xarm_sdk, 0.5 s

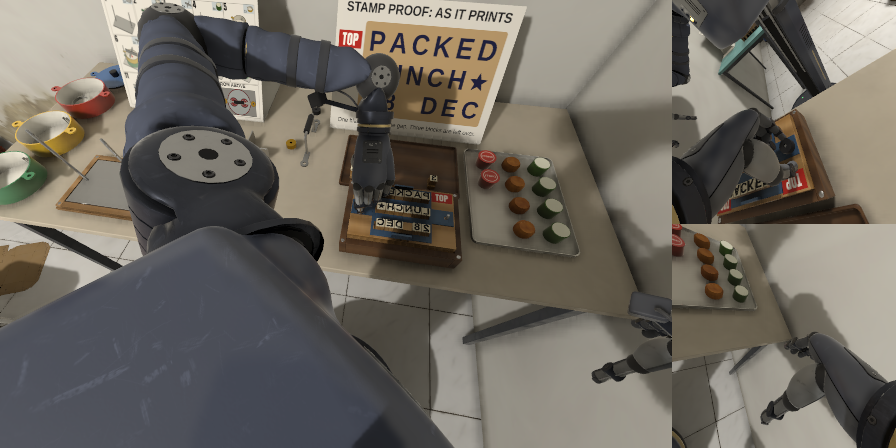R 458 -147 110, 0 0 -100, 100 0 0, 96, tips 15 -12 123, 21 106 124, 4 106 125, -13 107 122, -28 104 102. L 316 304 78, 0 0 -100, 59 81 0, 22, tips 15 -22 124, 14 -75 126, 7 -43 74, -10 -40 66, -21 -39 60. Base. Head 56 60. Camera 88 54 548, 28 41 -87, 83 -56 0
right.set_servo_cartesian([458.0, -147.1, 110.2, -179.9, 0.0, 90.0])
right.set_gripper_position(850)
right.move_thumb(14.9, -12.0, 123.1)
right.move_index(21.1, 105.7, 124.2)
right.move_middle(3.9, 106.3, 125.3)
right.move_ring(-12.5, 106.7, 121.6)
right.move_little(-28.1, 104.4, 102.2)
left.set_servo_cartesian([316.2, 303.6, 78.4, -180.0, 0.1, 143.9])
left.set_gripper_position(195)
left.move_thumb(14.6, -21.9, 124.2)
left.move_index(14.0, -74.6, 125.9)
left.move_middle(6.6, -43.1, 74.2)
left.move_ring(-9.8, -40.1, 66.1)
left.move_little(-21.4, -39.1, 59.5)
base.move(0.0, 0.0, 0.0)
head.move(56.0, 60.0)

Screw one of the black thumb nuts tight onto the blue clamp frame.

right.set_servo_cartesian([457.9, -146.5, 110.3, -180.0, 0.0, 90.0])
left.set_servo_cartesian([311.8, 317.2, 78.4, -180.0, 0.0, 143.8])
left.set_gripper_position(63)
left.move_thumb(14.7, -21.9, 124.2)
left.move_index(15.7, -65.9, 124.8)
left.move_middle(6.6, -43.1, 74.3)
left.move_ring(-9.9, -40.2, 65.8)
left.move_little(-21.4, -39.2, 59.3)
base.move(-0.1, 0.0, 0.0)
head.move(55.9, 60.0)
